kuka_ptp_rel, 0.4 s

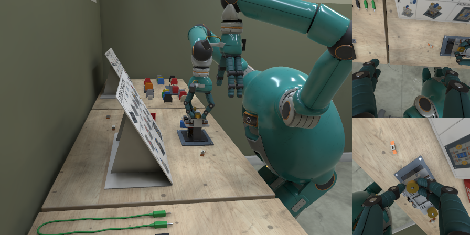R joints 158 32 -97 91 130 -79 116, 400 93 119, 0 -1 -100, 85 -53 0, 25, tips 0 -22 146, 12 21 146, -12 21 146. L joints 35 140 22 96 -38 104 -59, 375 315 274, 0 0 -100, 0 -100 0, 126, tips 0 75 145, 12 -74 147, -12 -74 147. Torso joints 346. Base. Camera 639 1083 443, -15 -94 -32, -99 14 3

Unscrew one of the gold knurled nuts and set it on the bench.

R: PTP_REL {A1 0.32, A2 -0.12, A3 -0.94, A4 -0.09, A5 0.74, A6 0.83, A7 15.76}
R: GRIP(25.1)
L: PTP_REL {A1 -0.22, A2 -0.02, A3 -0.03, A4 0.12, A5 -0.04, A6 -0.21, A7 -0.02}
SET_torso({t1 1.1})
